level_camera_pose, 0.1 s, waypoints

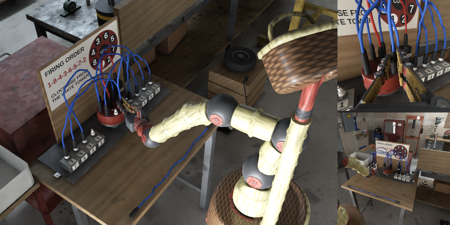R -216 1271 1349, -52 11 85, 85 0 52, 16. Base. Camera 1440, 0 70 71, 100 0 0
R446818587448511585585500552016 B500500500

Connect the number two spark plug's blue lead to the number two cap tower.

R446817587448511585585500552026
